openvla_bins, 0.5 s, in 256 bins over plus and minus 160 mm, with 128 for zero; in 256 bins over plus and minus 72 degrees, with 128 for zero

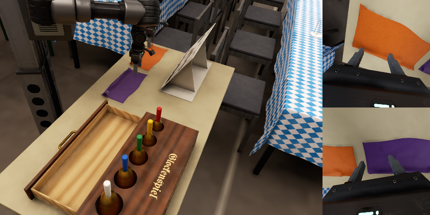R -134 -222 1456, -8 71 70, -23 67 -71, 68. L -68 -416 1646, -9 71 69, -25 66 -71, 68. Base. Camera 922, 8 -71 -69

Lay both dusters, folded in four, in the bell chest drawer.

128 128 128 128 128 128 157 128 128 128 128 128 128 157 79 133 109
